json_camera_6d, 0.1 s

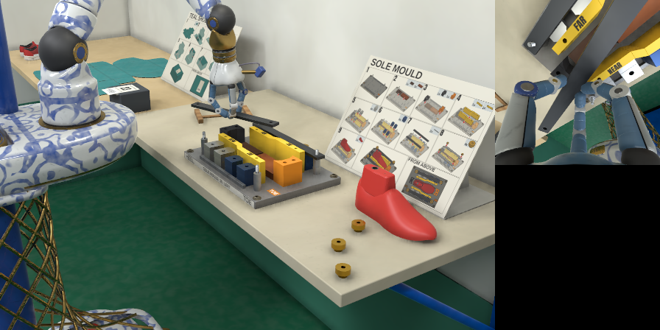R -45 -138 1674, 9 88 47, -67 40 -63, 19, tips 0 -26 147, 9 10 142, -8 10 142. Base. Camera 1487, -1 -92 -40
{"arm": {"position": [-0.045, -0.138, 1.674], "rotation": [0.738, 0.256, -0.624, -0.669, 0.398, -0.628], "gripper": 0.019, "thumb": [0.000, -0.026, 0.147], "index": [0.009, 0.010, 0.142], "middle": [-0.008, 0.010, 0.142]}, "base": [0.000, 0.000, 0.000]}

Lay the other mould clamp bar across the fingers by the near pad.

{"arm": {"position": [-0.038, -0.111, 1.619], "rotation": [0.637, 0.296, -0.711, -0.764, 0.359, -0.536], "gripper": 0.004, "thumb": [0.000, -0.010, 0.140], "index": [0.005, 0.002, 0.138], "middle": [-0.003, 0.002, 0.137]}, "base": [0.000, 0.000, 0.000]}
